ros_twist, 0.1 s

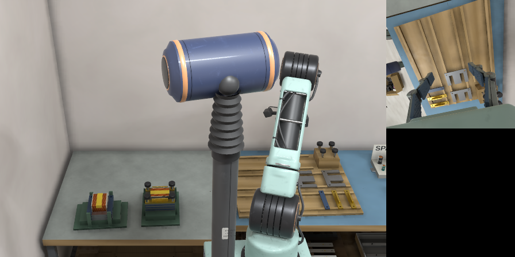R 552 -158 120, 0 1 -100, 100 -1 -1, 101. Base. Camera -963 244 1170, 85 -4 -52, -6 -100 -1

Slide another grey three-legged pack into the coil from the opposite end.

twist: {linear: {x: 0.015, y: -0.098, z: -0.168}, angular: {x: 0.00, y: 0.00, z: 0.00}}
gripper: {position: 0.101}
cmd_vel: {linear: {x: 0.000, y: 0.000}, angular: {z: 0.00}}
